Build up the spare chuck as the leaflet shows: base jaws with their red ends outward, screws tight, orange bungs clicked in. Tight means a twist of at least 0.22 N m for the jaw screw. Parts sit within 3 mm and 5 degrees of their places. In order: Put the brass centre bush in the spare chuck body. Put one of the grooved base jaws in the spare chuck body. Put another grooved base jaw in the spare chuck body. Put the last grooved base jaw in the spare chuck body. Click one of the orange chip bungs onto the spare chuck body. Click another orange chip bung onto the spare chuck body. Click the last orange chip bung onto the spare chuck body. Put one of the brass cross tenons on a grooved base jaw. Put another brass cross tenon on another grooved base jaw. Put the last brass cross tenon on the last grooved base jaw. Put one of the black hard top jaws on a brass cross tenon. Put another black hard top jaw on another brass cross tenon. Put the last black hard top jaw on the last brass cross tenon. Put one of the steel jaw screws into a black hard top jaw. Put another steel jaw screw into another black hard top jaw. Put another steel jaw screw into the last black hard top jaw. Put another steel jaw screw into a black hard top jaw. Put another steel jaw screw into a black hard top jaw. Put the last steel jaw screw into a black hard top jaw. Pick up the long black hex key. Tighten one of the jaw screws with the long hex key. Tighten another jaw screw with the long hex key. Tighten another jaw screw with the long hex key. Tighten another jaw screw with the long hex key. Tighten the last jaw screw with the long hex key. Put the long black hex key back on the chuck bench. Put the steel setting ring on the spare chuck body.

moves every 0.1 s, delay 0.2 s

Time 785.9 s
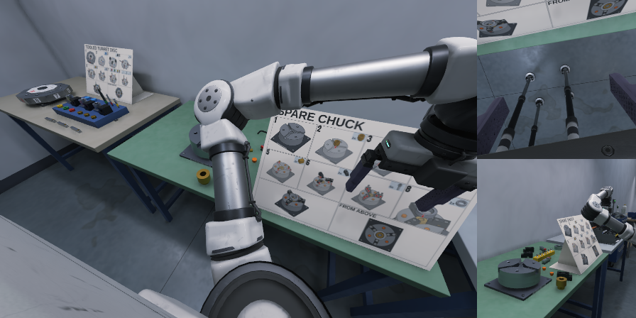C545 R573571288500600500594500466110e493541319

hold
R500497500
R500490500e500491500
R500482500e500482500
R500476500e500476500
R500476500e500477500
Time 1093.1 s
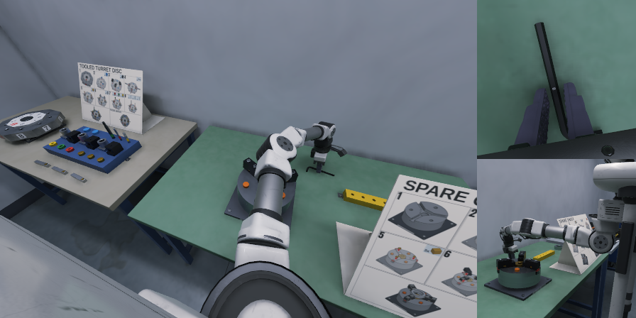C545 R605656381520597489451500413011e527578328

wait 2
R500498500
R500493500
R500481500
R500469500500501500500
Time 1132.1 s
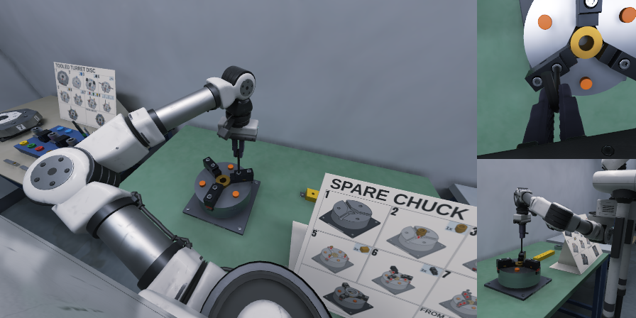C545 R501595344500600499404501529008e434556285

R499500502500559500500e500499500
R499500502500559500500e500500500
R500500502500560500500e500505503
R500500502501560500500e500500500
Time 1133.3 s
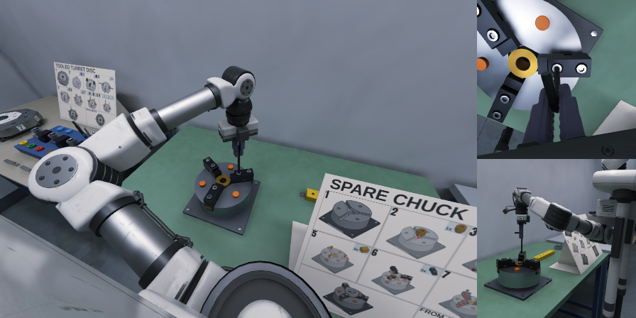C545 R501596346500600500596500528008e435556286

R502500500500552500500
R501500499500543500500
R500500499500526500500
hold
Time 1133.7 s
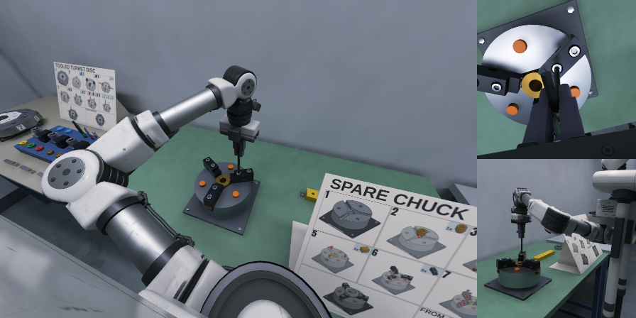C545 R502596345500600500588500452008e435559288

R500500500500502500500
hold
hold
R500499500500497500500
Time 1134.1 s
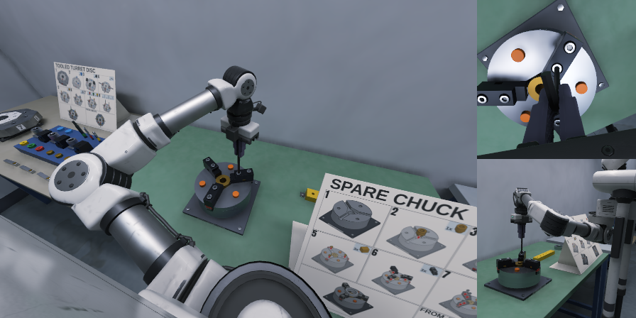C545 R502596345501600500579500439008e435562289

R500497500500493500500
R499494500500486500500e500490496
R499493500500478500500e501486495
R499494500500463500500e501482493
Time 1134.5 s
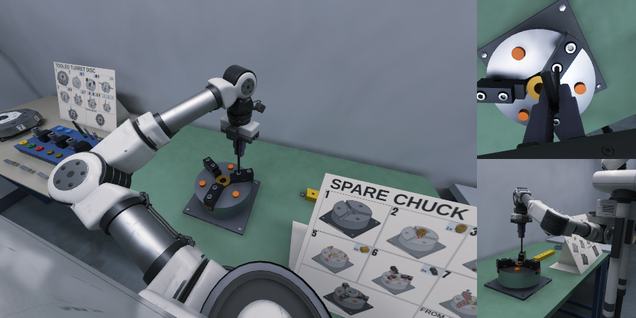C545 R502595345500600500583500444008e435561289

R499497501500449500500e501480491
R498499500500442500500
R498500500500440500500
R498499499500439499500
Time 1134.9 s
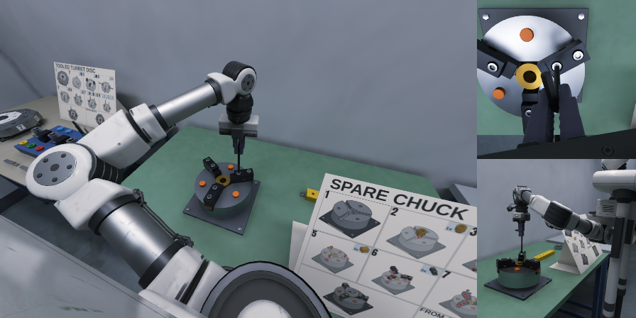C545 R502593346500600500600500499008e435554286

R498500499500439499500e501488493
R499500498500439500500e500493495
R499500499500440500500e500499499
R499500498500440500500e500497497
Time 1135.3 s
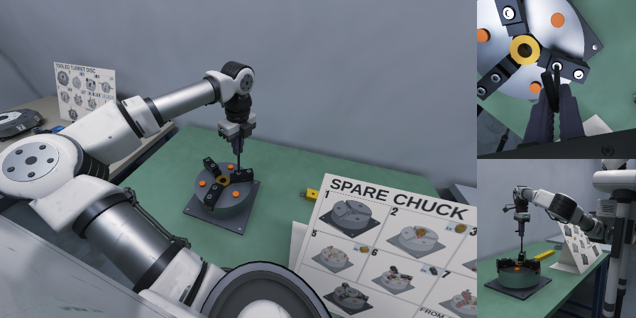C545 R501593345500600500565499576008e436547282

R499500498500439500500e499501499
R500499498500439500500e499501500
R501499498500439500500e500500500
R501500498500439500500e499502500
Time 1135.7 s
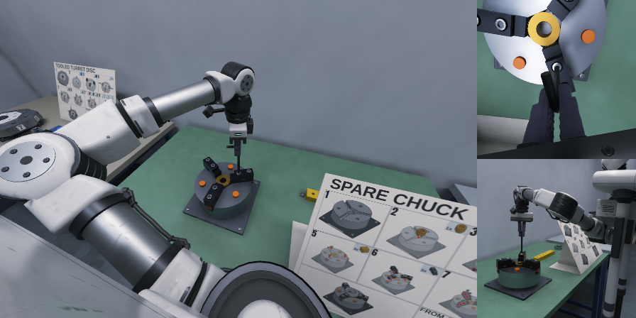C545 R501593344500600500485500599008e436546281

R501500499500439500500e500499499
R502500499500440500500e500501501
R502500499500439500500e500499500
R502500500500439500500e500501501
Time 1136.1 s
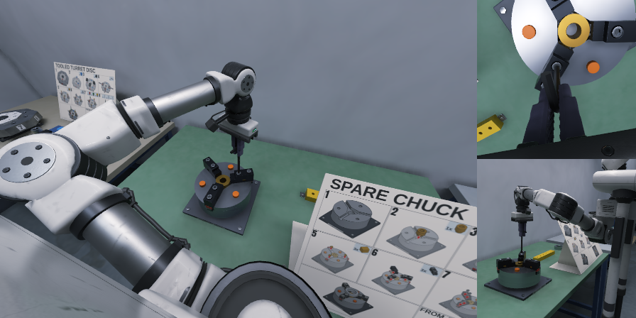C545 R501593344500600500415500552008e436546281

R501499500500439500500e500502502
R502500500500439500500e501500501
R502500501500439500500e500502502
R502500501500439500500e502496500
